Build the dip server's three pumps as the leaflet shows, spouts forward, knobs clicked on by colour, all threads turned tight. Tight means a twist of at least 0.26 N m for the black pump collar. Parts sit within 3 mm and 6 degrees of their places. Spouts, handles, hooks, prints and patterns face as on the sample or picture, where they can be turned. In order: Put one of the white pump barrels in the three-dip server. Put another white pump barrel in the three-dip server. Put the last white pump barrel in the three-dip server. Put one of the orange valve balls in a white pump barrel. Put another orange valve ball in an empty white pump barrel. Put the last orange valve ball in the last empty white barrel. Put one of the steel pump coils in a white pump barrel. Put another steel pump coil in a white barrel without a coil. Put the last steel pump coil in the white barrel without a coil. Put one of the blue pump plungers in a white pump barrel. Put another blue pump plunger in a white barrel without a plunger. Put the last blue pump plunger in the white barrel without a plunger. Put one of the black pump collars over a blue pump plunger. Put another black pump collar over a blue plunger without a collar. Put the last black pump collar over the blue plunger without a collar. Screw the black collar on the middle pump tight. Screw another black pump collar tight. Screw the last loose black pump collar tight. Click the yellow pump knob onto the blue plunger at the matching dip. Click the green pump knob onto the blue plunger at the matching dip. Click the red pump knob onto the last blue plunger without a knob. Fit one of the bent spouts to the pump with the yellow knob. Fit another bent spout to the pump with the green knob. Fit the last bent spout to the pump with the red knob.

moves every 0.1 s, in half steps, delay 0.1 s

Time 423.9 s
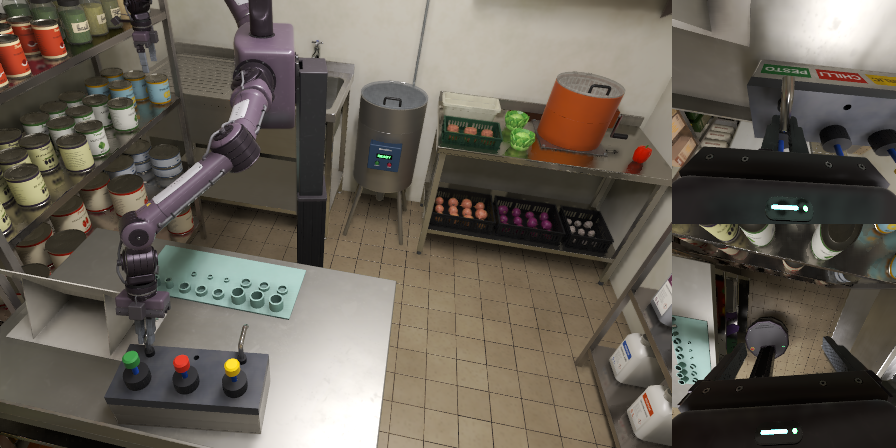C539 R338656660500600500491500600110e400579703 L399735413499594466600500496012e451632477

L503520503
L503528503
L503534501
L503536501
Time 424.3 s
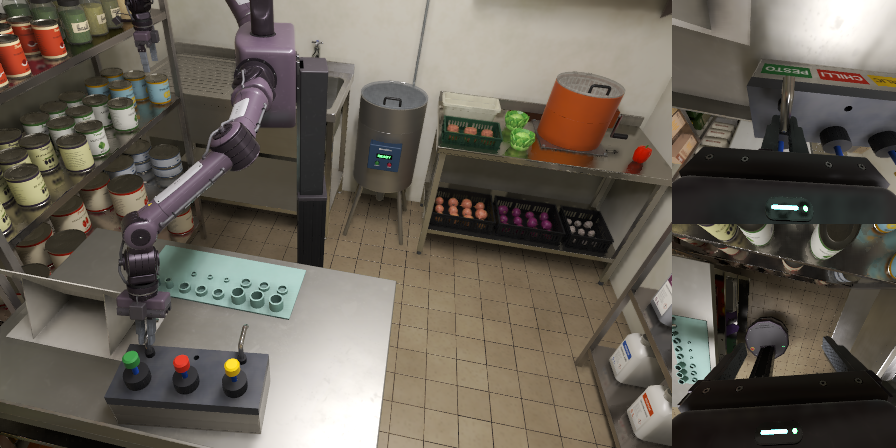C539 R338656661500600500491500600110e399579703 L399735413498593464600501497012e450633477

hold
hold
hold
L503528501
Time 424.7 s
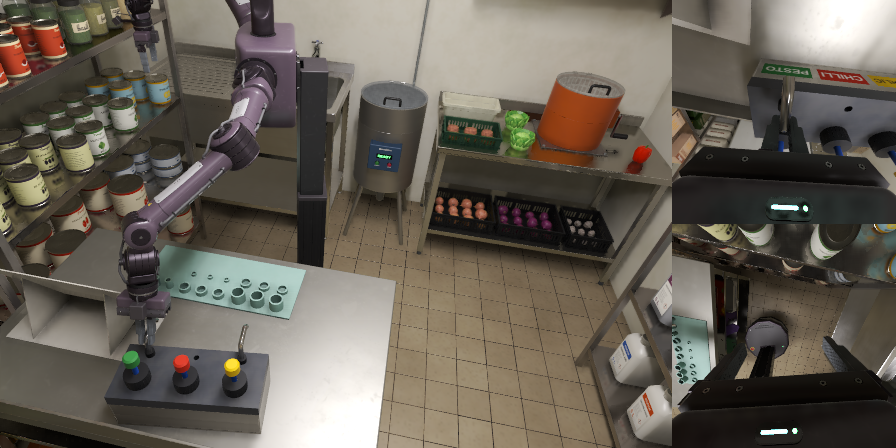C539 R338656661500600500491500600110e399579702 L399735413498593464600501497012e450633477

L503520501
L503510501
L503502501
L505496503
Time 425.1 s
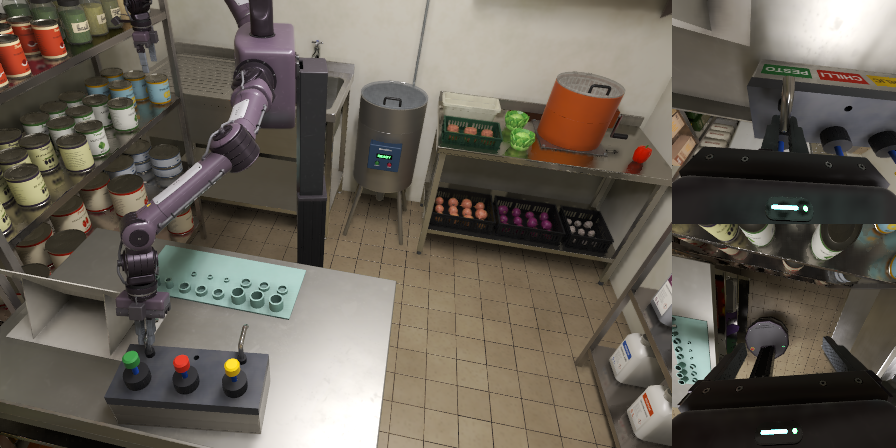C539 R338656660500600500491500600110e399579702 L399735413499594466600500497012e450633477

L505494503
L503492503
L503492503
hold
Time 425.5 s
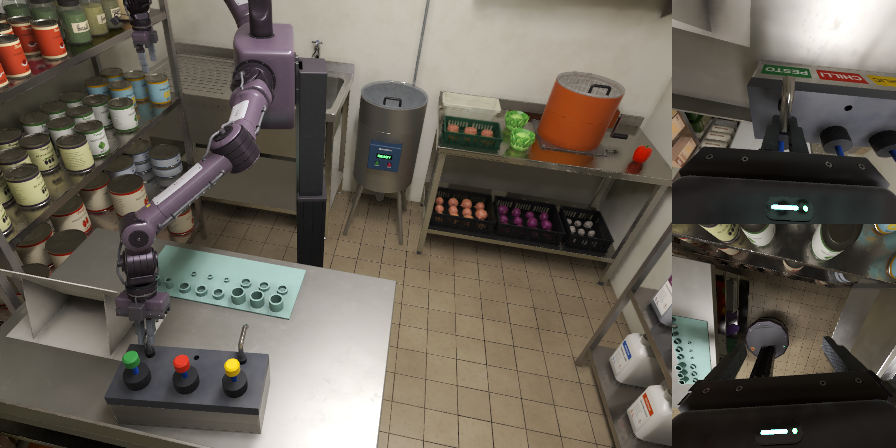C539 R338656659500600500491500600110e400579703 L399734413499594466600500496012e451632477

hold
L503494503
L503492503
hold
hold
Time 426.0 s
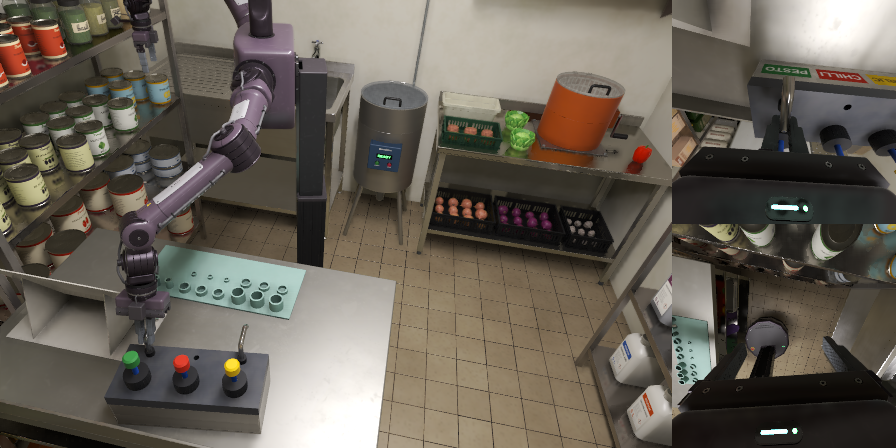C539 R338656659500600500491500600110e400579703 L399734413499594466600500496012e452632477

hold
L503486503
L503474503
L503472503
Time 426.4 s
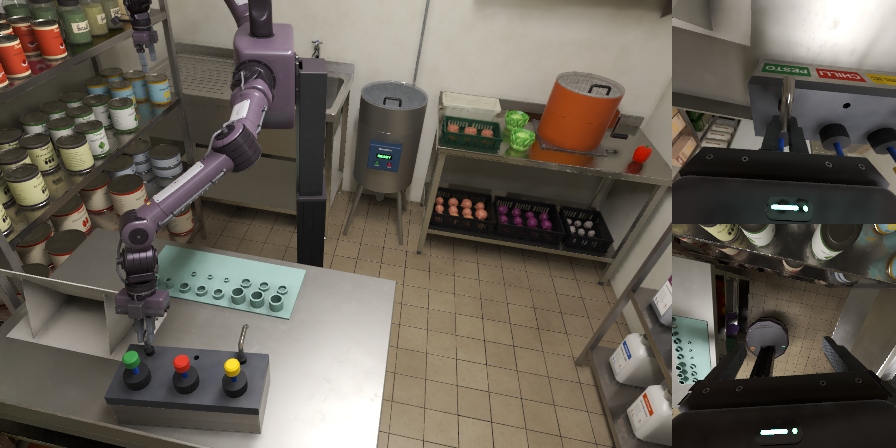C539 R338656659500600500491500600110e400579703 L399732413499594466600500496012e452632477

L503478503
L503492503
L503508503
L503518503
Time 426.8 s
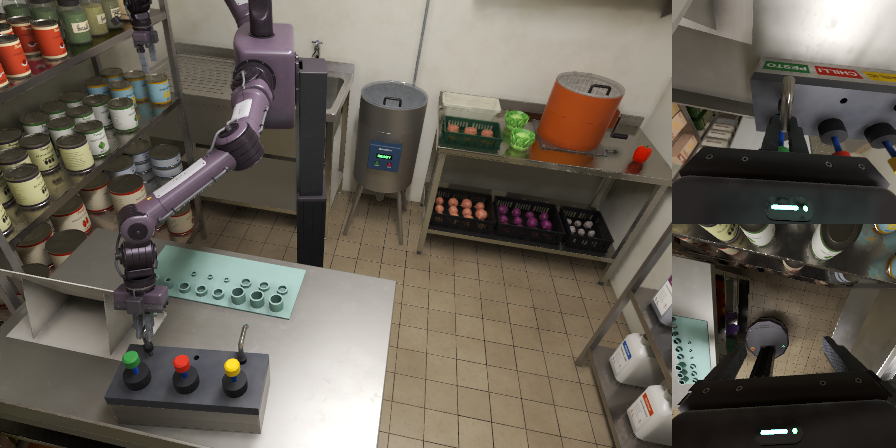C539 R338656660500600500491500600110e400579703 L399729413499594466600500496012e454631477

L503522503
L503516501
L503508501
L503502503
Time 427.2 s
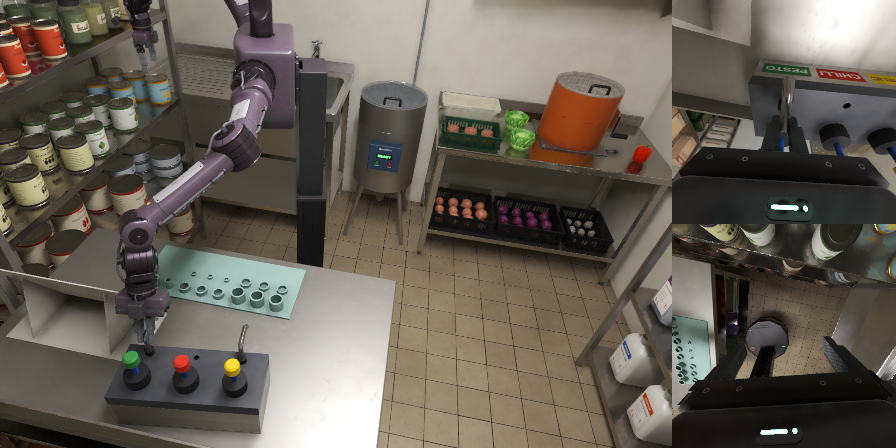C539 R338656659500600500491500600110e400579703 L399733413499594466600500496012e452632477

hold
hold
L503502503
L503506503
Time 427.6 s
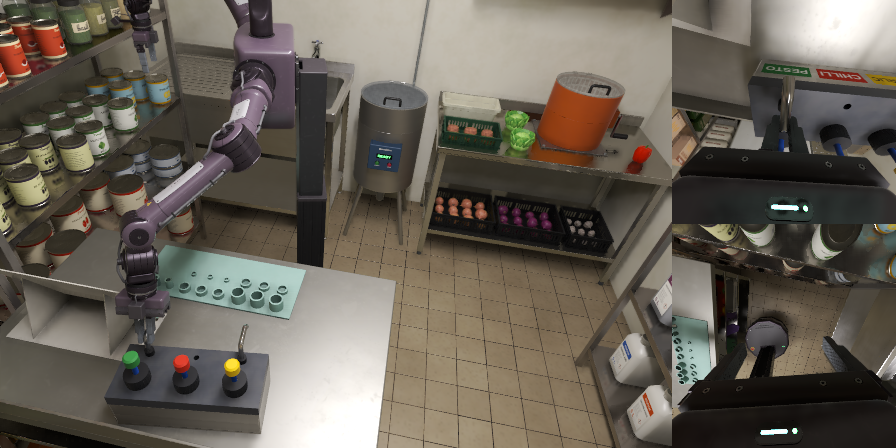C539 R338656659500600500491500600110e400579703 L399734413499594466600500496012e452632477

hold
hold
hold
L503500501
L503502501
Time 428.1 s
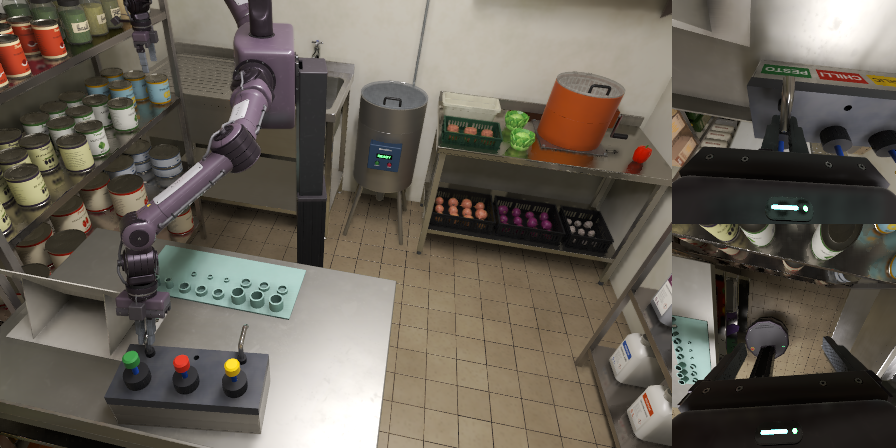C539 R338656659500600500491500600110e400579703 L399734413499594466600500496012e451632477

hold
L503500501
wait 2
L502508499
L501516497
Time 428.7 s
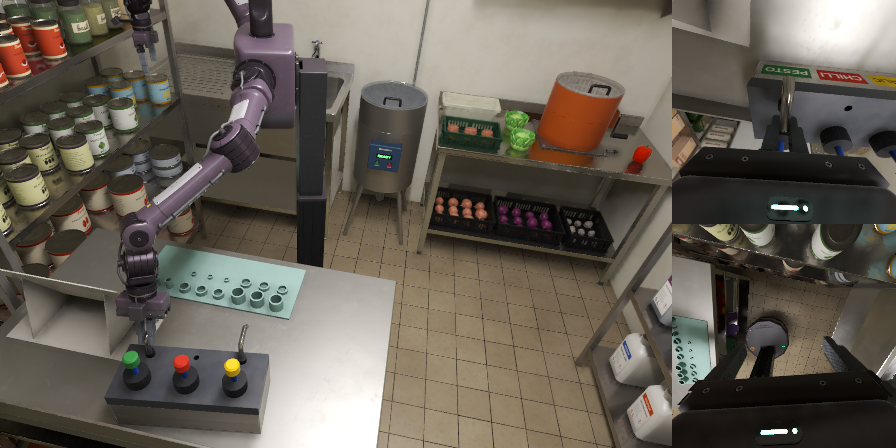C539 R338656660500600500491500600110e400579703 L399735413499594466600500496012e451632477

L501522496
L500528494
L499532492
L499534492
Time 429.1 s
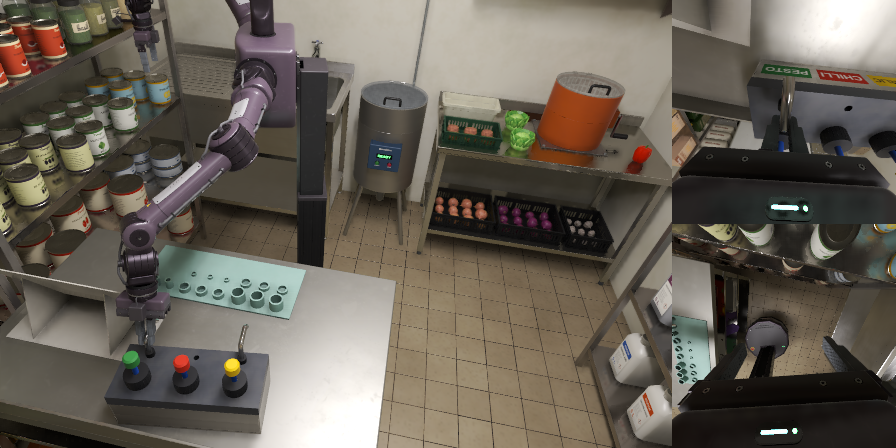C539 R338656661500600500491500600110e399579703 L399735413499594466600500496012e449633477

hold
L499536492
hold
hold
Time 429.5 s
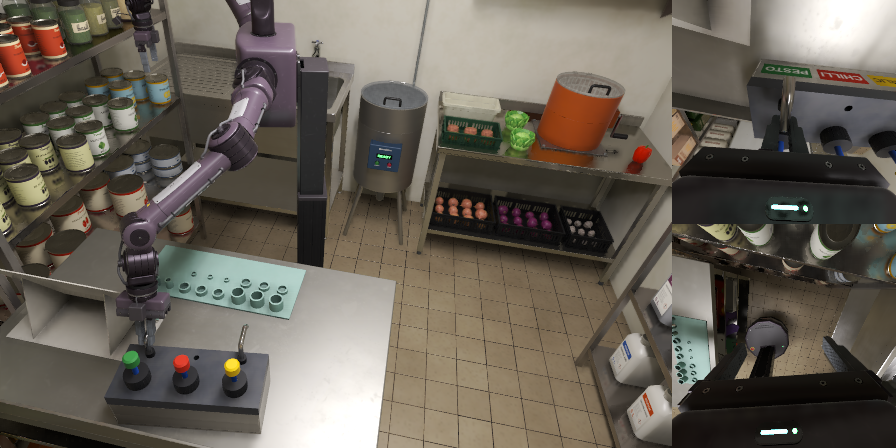C539 R338656661500600500491500600110e399579702 L399735413499594465600500497012e448634477

L500526494
L501516497
L502508499
L503502503502502499515
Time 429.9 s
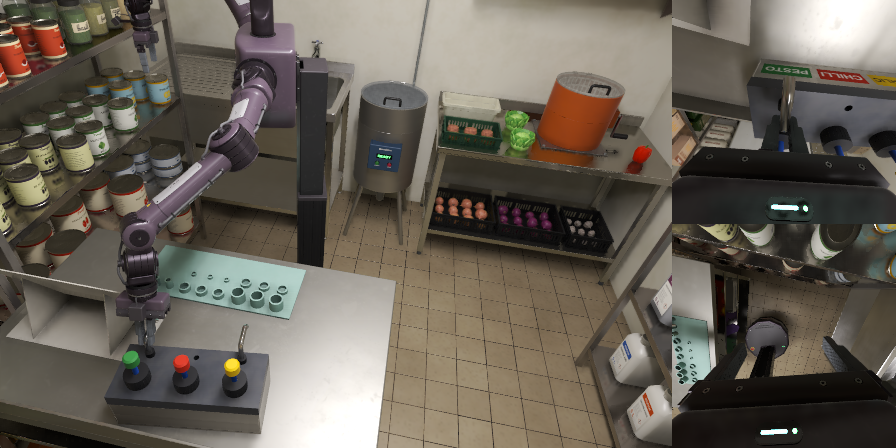C539 R338656660500600500491500600110e399579702 L399735413499594465600500496012e449633477

L503500503
L503500503500500500500
hold
hold
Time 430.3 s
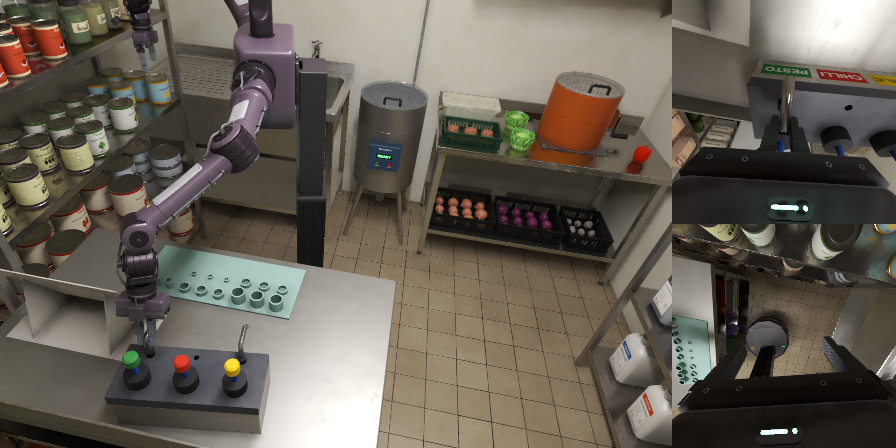C539 R338656659500600500491500600110e400579703 L399735413499594466600500496022e451633477

hold
L501494504
L501482504
L501466504
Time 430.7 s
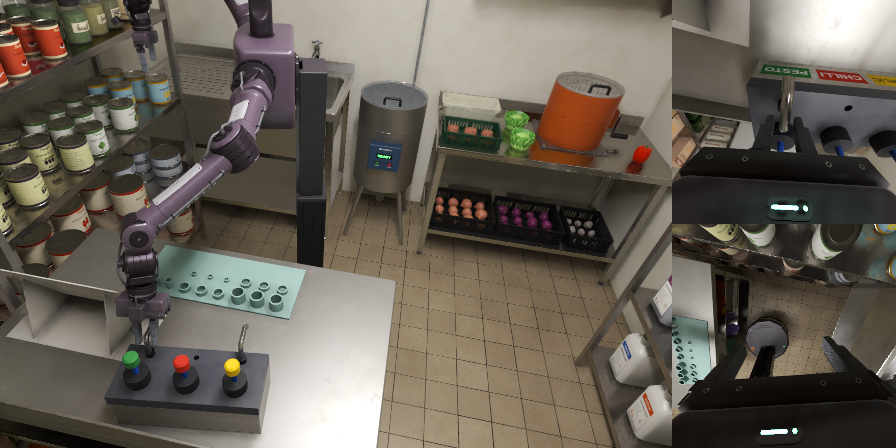C539 R338656659500600500491500600110e400579703 L399735413499594466600499496027e451633477

L503456503
L501454510
L497468535
L491484564500502500504
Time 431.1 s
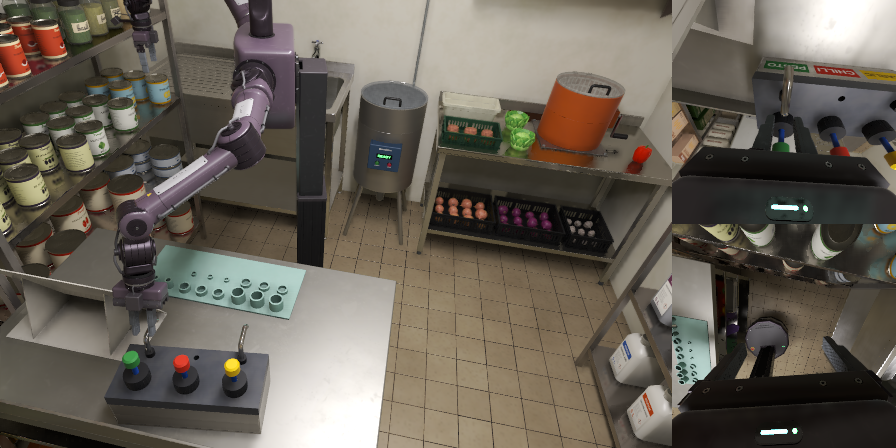C539 R338656660500600500491500600110e400579703 L398726415499594466600500496027e455630477

L487500588498504501500
L483512602498504501500
L483518609497504499500e504506499
L481520607498504501500
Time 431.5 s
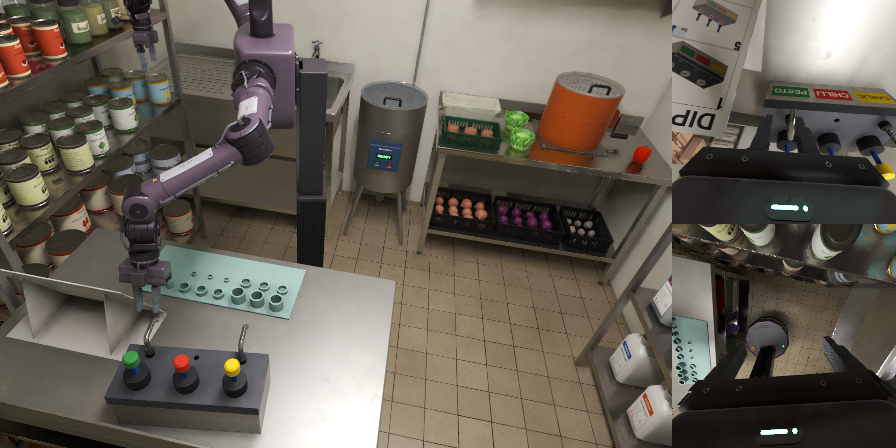C539 R338656660500600500491500600110e400579703 L395727434498594465600500493031e460627478

L477520604500504500500
L476520605500504500500
L469520605498504501500
L469522603498504501500
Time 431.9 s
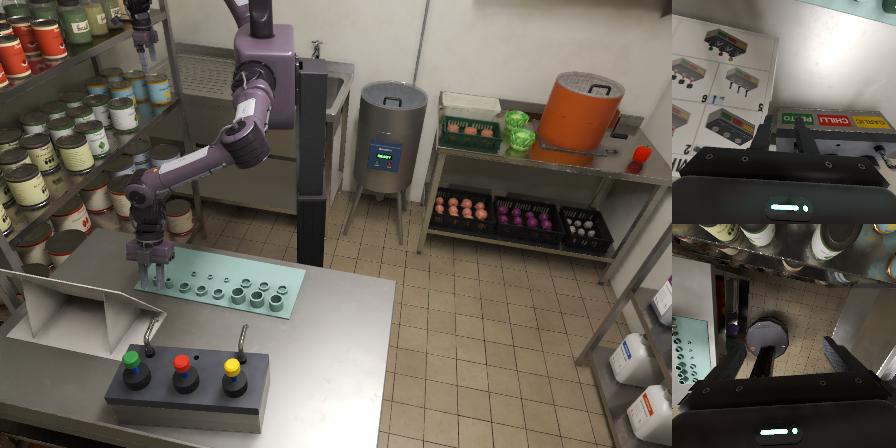C539 R338656659500600500491500600110e400580702 L389731457497593464600500490031e457630478

L462522601498504501500e429522500
L457522598498506501500
L446520593498506501500
L445526590499504498500
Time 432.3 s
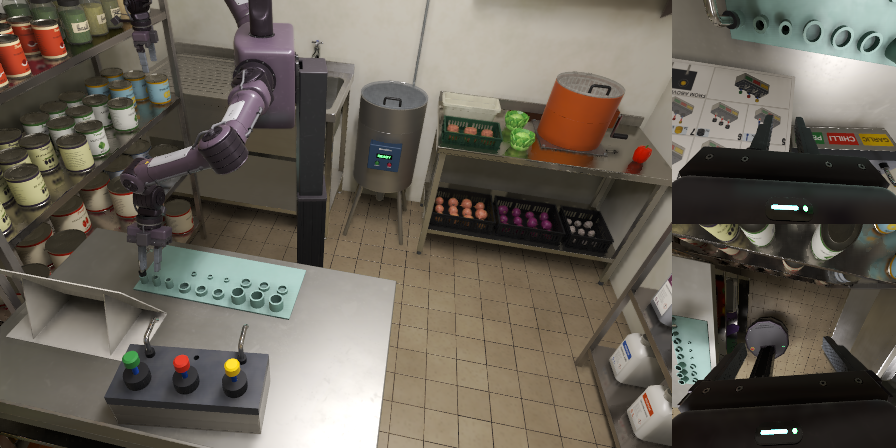C539 R338656660500600500491500600110e400579703 L379737479495592462599500486031e444634478

L440524585498504501500
L438524579498506501500
L445524571
L457524556498504501500
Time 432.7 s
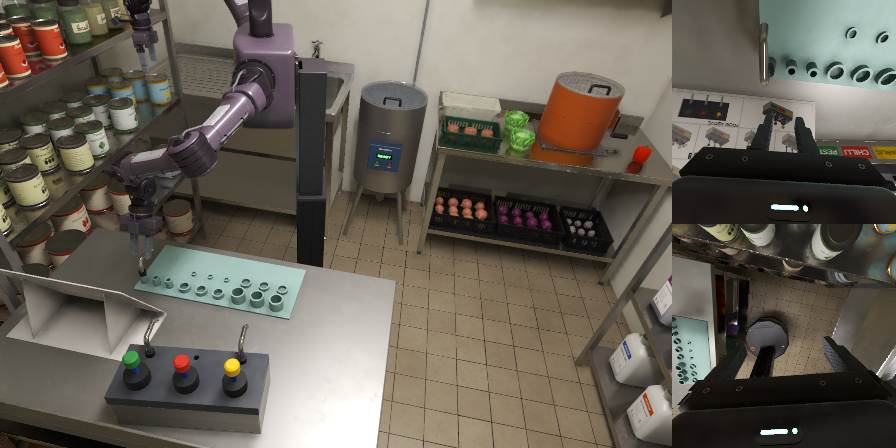C539 R338656660500600500491500600110e400579703 L365743497494592461598500483031e424642483

L474522536
L489516516
L497508505
hold
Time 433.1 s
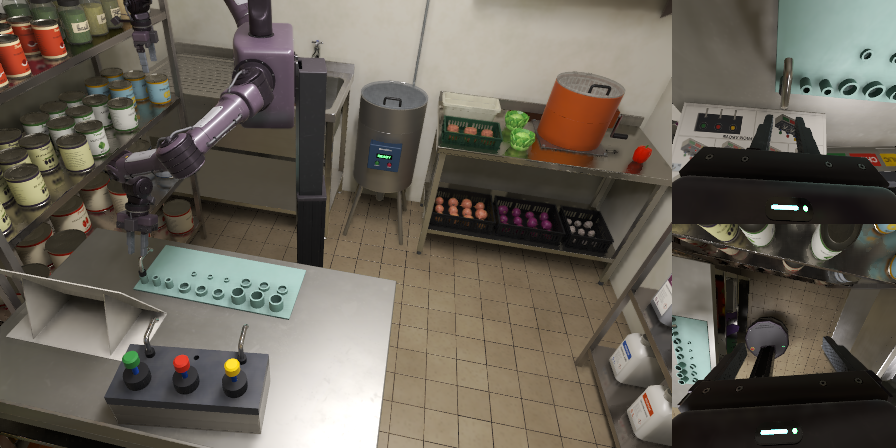C539 R338656660500600500491500600110e400579703 L359747503493592461598500481031e415647489

L503500501
hold
hold
hold
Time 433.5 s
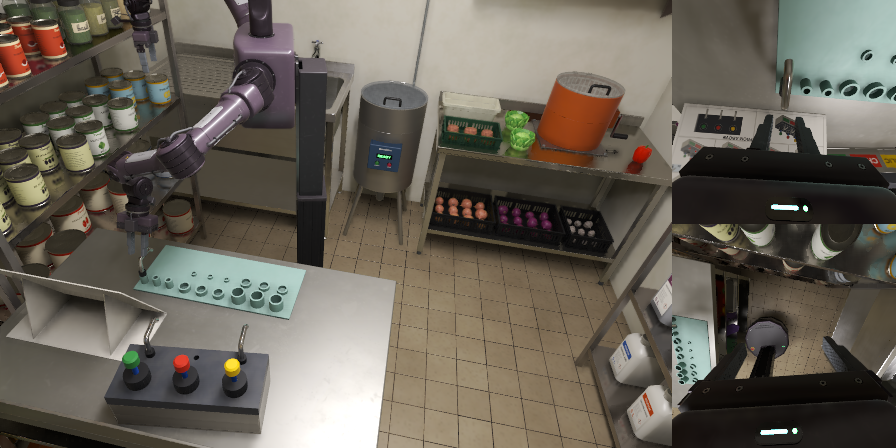C539 R338656660500600500491500600110e400579703 L359747503493592461598500481031e414647489

hold
L502508499
L501520497502500499500
L504532499
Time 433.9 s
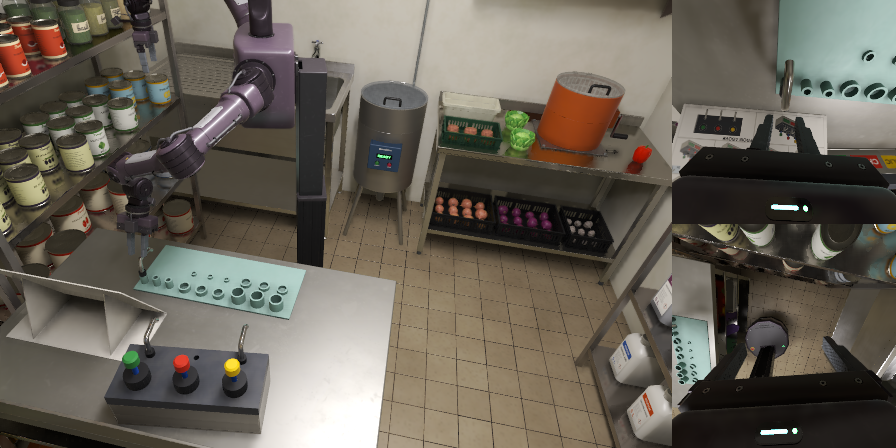C539 R338656660500600500491500600110e400579703 L359749503493592461598500481031e414647489

L503538501e483510514
L501534502500500500500e483512514
L501522502
L503512503
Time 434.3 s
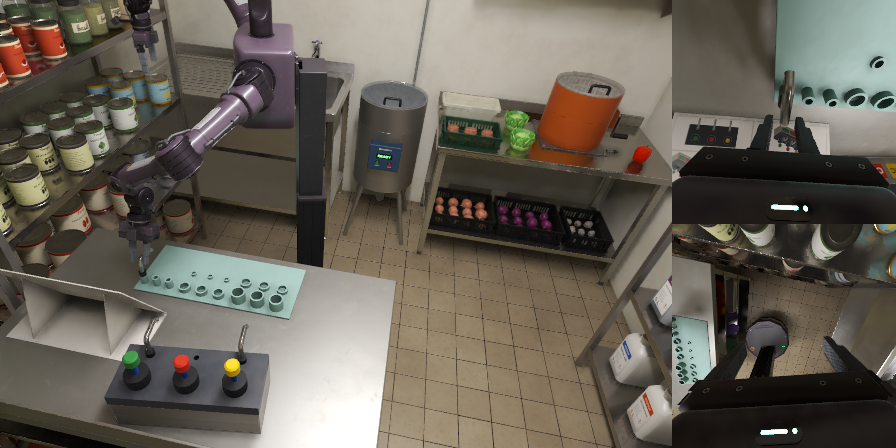C539 R338656660500600500491500600110e400580703 L359757503494592462598499482031e412650491

hold
hold
L502498499500500500477
L502498499
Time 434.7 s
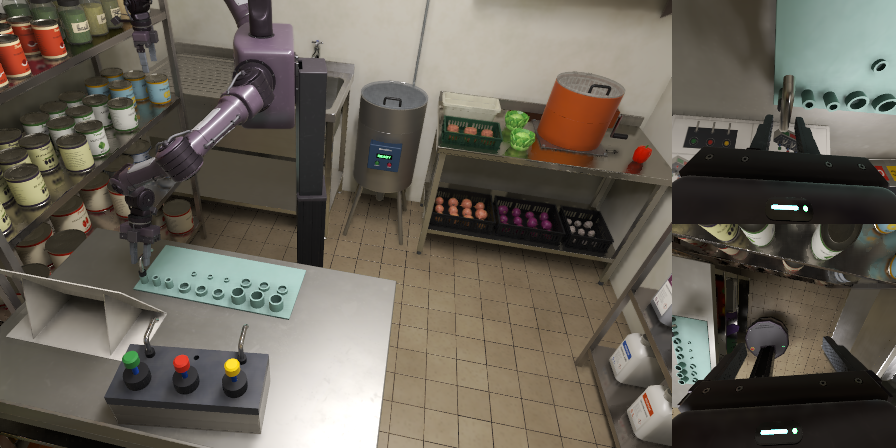C539 R338656660500600500491500600110e400579703 L359758503493592462598499481031e412650491

hold
hold
hold
hold
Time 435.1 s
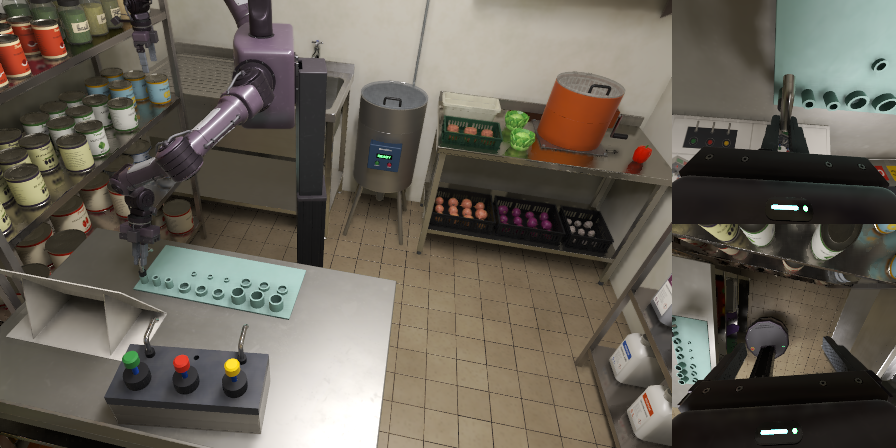C539 R338656660500600500491500600110e400579703 L359758503494592462598499482012e412650491

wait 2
L503484501
L503468503
L501452504
L503442503
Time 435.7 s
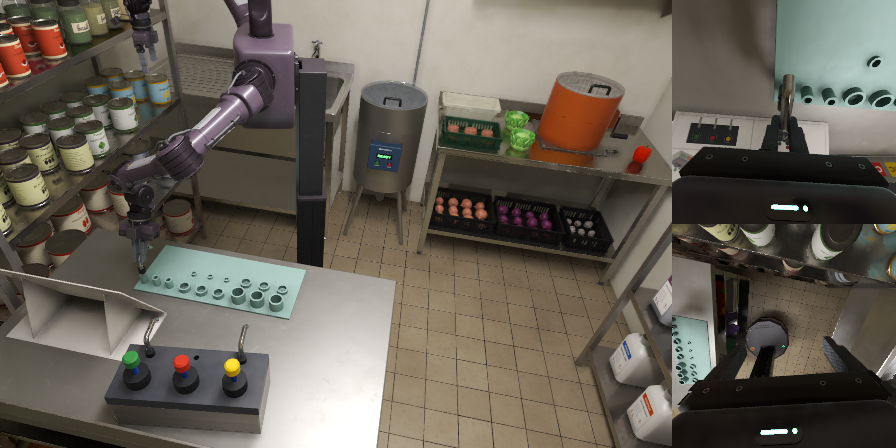C539 R338656660500600500491500600110e400579703 L360753503494592462598499481012e413649491

L513446489500498500500
L524458471
L540466449500498500500
L553472430502498499500
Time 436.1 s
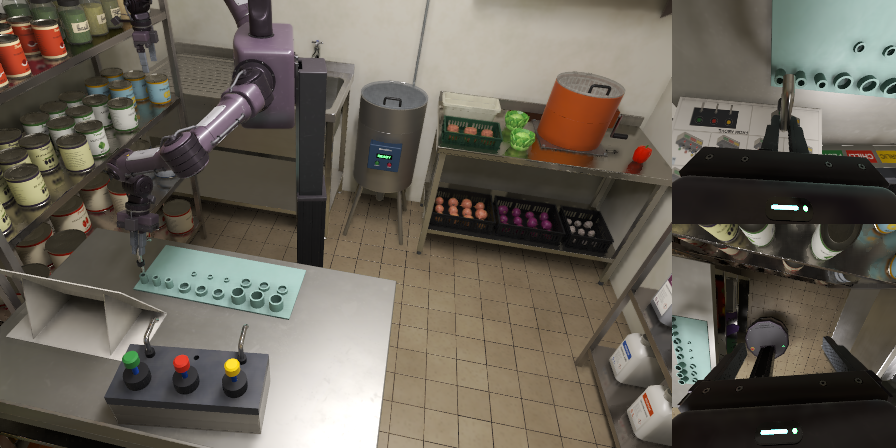C539 R338656660500600500491500600110e400579703 L363743499494592462598499482012e418644487

L560476419502496499500
L563478416500496500500
L562478419500496500500
L560478421502496499500
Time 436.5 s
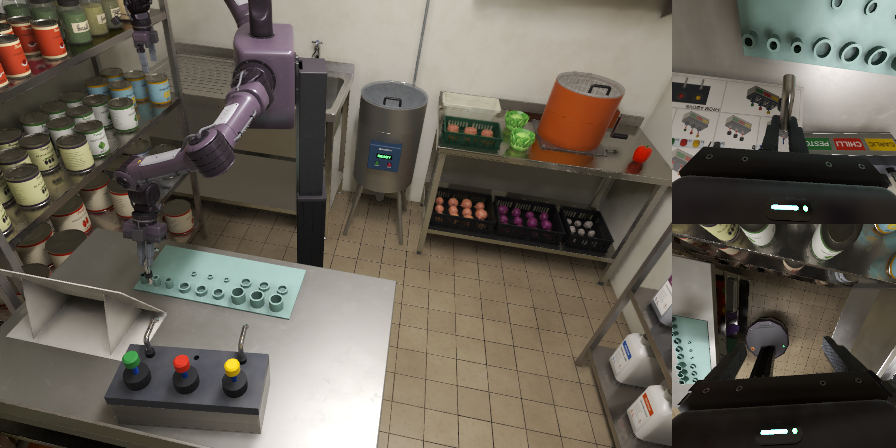C539 R338656659500600500491500600110e400579703 L376738481495592462599499485012e436638479

L560480421502496499500
L562480419
L562478419501496502500
L562478421
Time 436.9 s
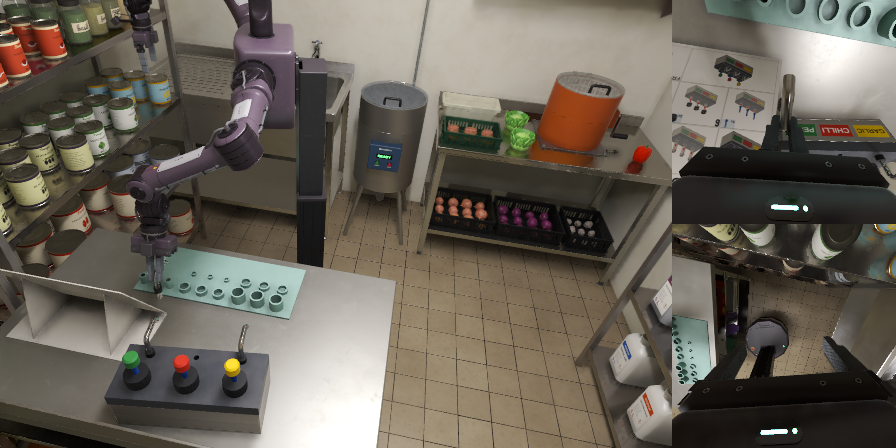C539 R338656659500600500491500600110e400580703 L389734463496593463599499488012e453631477

L562480421500496500500
L560480421502496499500e549484509
L560478419502496499500e545490510
L560478419
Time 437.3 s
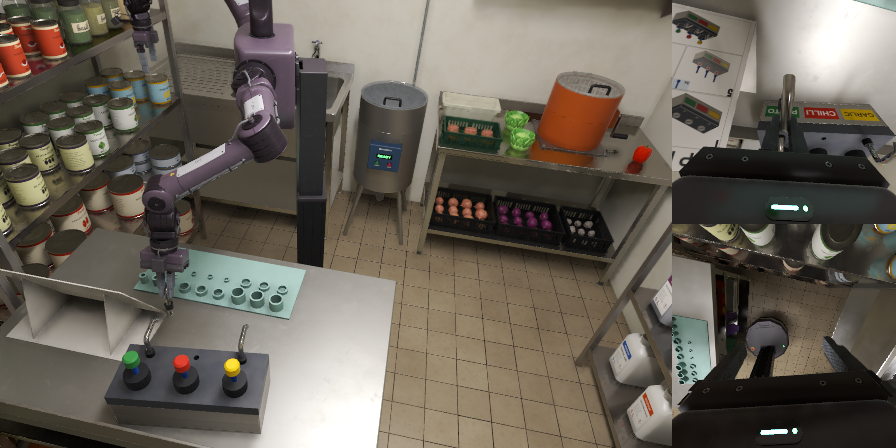C539 R338656659500600500491500600110e400579703 L403730445497594465600500491012e467626479

L562478421500496500500
L562478421500496500500
L560480421500496500500
L557480422
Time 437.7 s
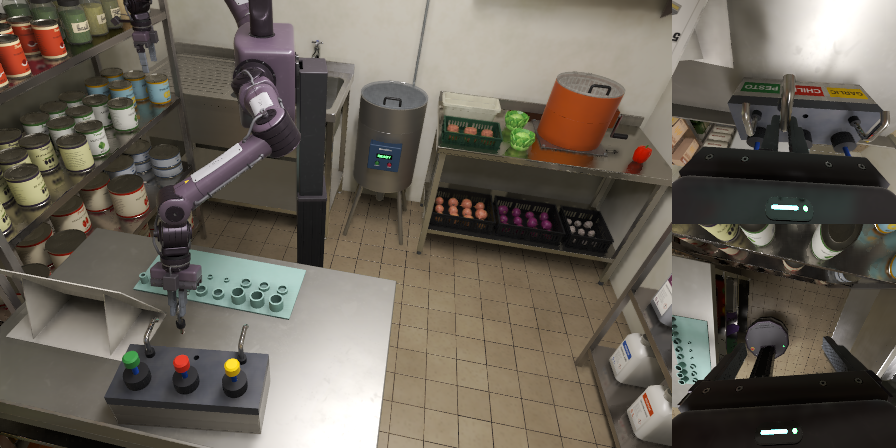C539 R338656659500600500491500600110e400579703 L417726427498594465600499493012e475623481

L552486433500498500500
L542494448500496500500
L527500468
L514504485
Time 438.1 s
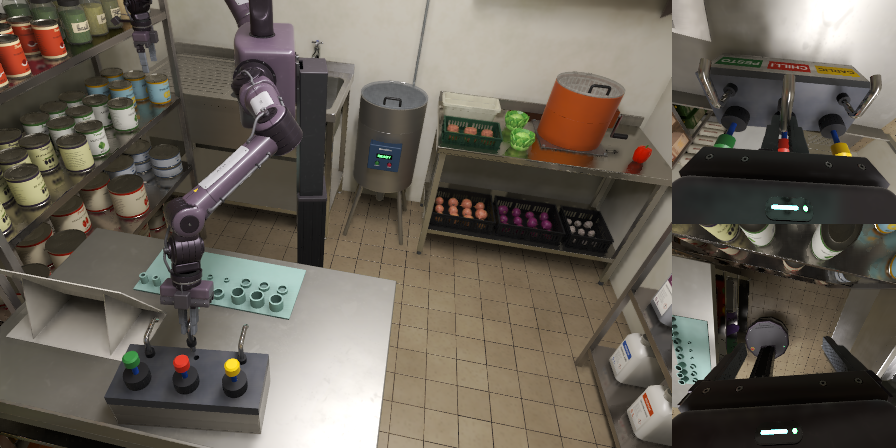C539 R338656659500600500491500600110e400579703 L427724413499594466600500496012e475622482

L507504496500500500500
hold
hold
L503498503
hold
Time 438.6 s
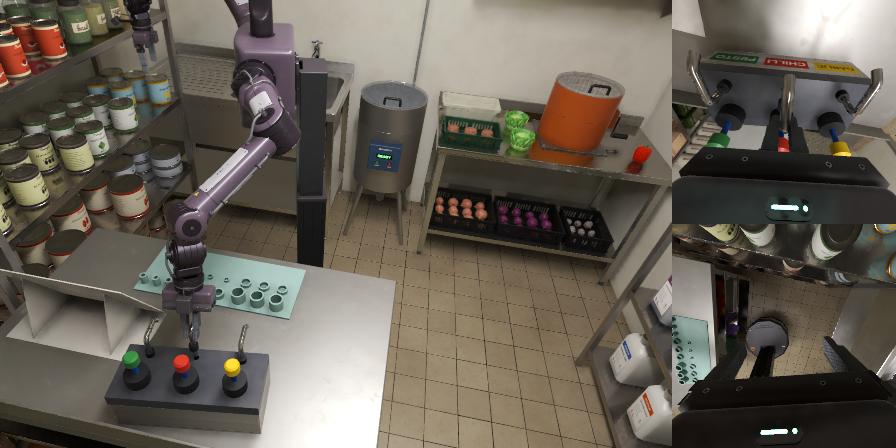C539 R338656660500600500491500600110e400579703 L428725411499594466600500496012e475622481

hold
hold
L501504504
L501510504
L501514502e492514496
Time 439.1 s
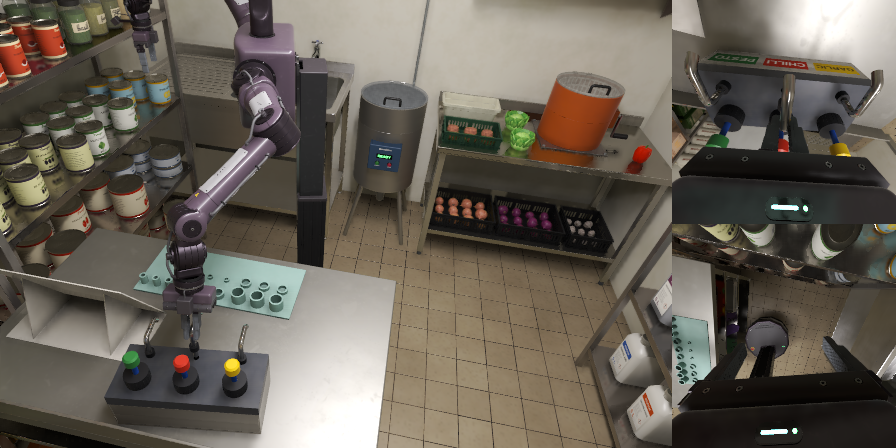C539 R338656659500600500491500600110e400579703 L428726411499594466600499496012e474622481

L501514502
L501516504
L503518503
L503522501
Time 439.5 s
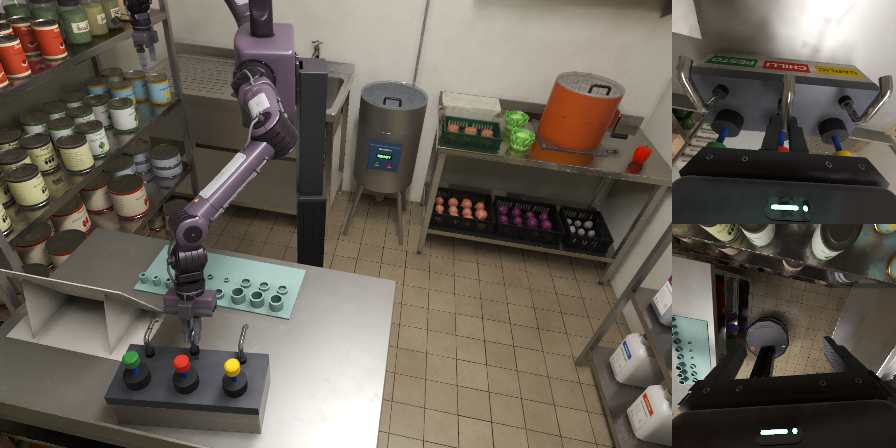C539 R338656659500600500491500600110e400579703 L427730412499594466600500496012e473624481

L503524501
L503520501
L503516501
L503516503
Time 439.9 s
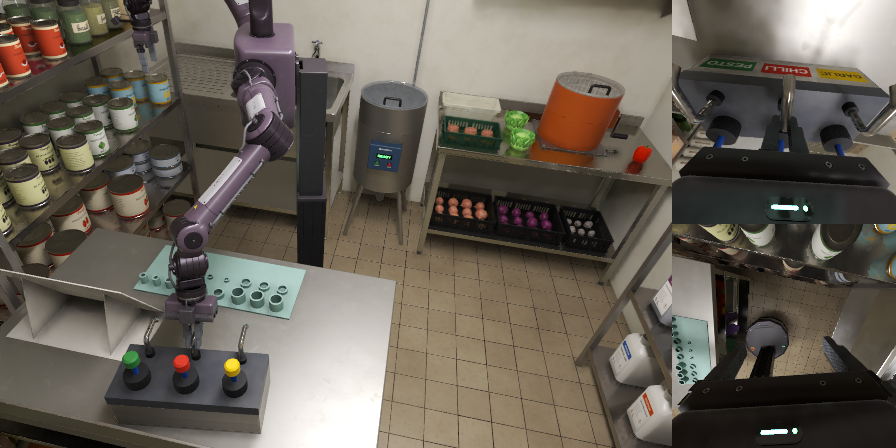C539 R338656660500600500491500600110e400579703 L427735411499594466600500496012e471625480

L503518503
L503526503
L503532501
L503534501
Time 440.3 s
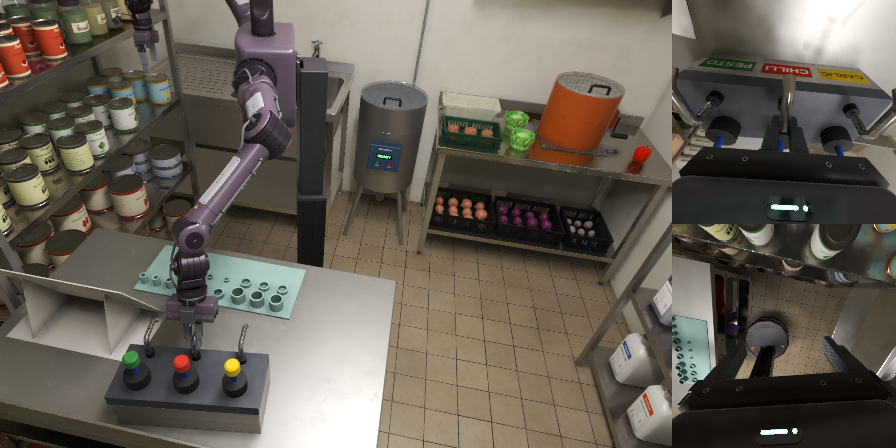C539 R338656661500600500491500600110e399579703 L427735412498593464600500496012e469625480

hold
hold
L503526501
L503518501
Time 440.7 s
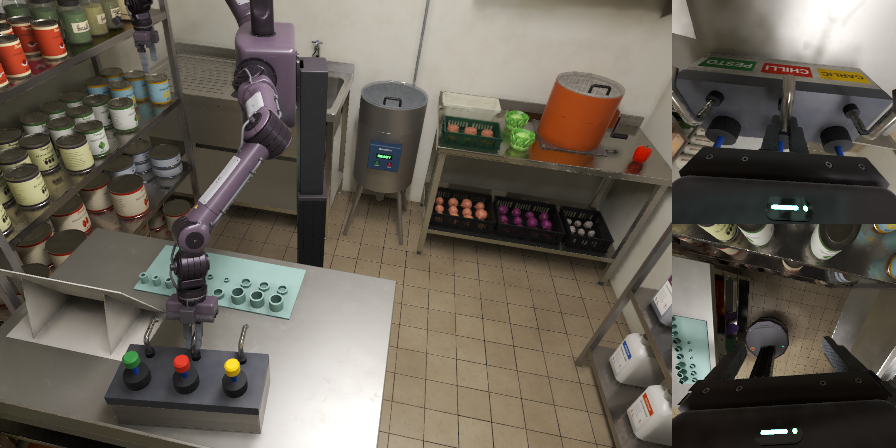C539 R338656661500600500491500600110e399579702 L427735412498593464600500496012e469626479

L503510501
L503502503504500499514
L503500503
hold
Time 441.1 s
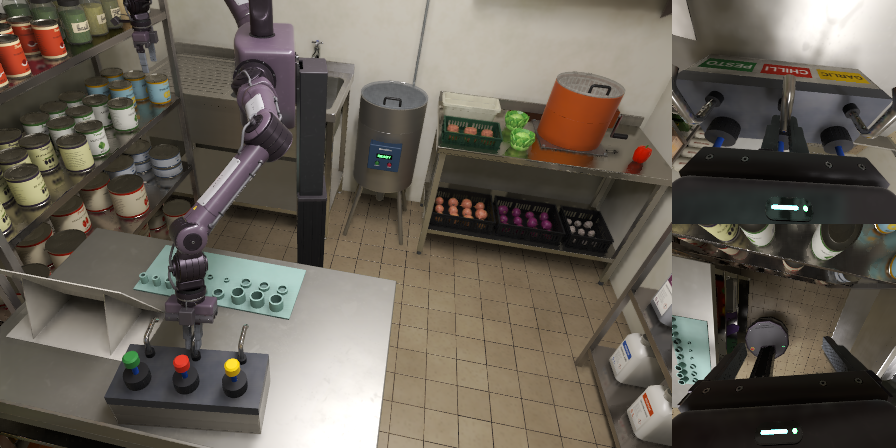C539 R338656659500600500491500600110e399579702 L427735411499594466600500496012e470625480

hold
hold
hold
hold
hold
